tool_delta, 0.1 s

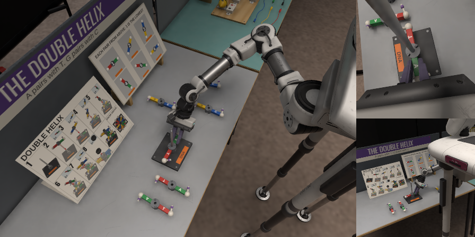R -13 991 557, -25 84 -48, -89 0 45, 15. Base. Camera 1803, 0 83 56, 100 0 0

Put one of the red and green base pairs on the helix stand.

R504500494500500500521 B500500500
